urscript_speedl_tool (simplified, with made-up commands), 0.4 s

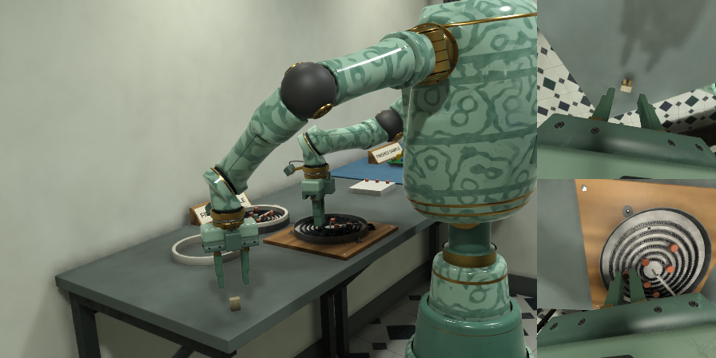R 101 489 1517, 1 100 0, 39 -1 92, 11. L -107 483 1145, -1 100 0, 97 1 24, 40. Base. Camera 551, -2 23 97, 100 7 0

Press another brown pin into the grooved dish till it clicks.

right: speedl(in_tool([0.002, -0.001, 0.037, 0.00, 0.00, 0.00]), a=5)
right: rq_move(255)
left: speedl(in_tool([0.000, 0.000, 0.000, 0.00, 0.00, 0.00]), a=5)
left: rq_move(162)
set_base([0.000, 0.000, 0.000])
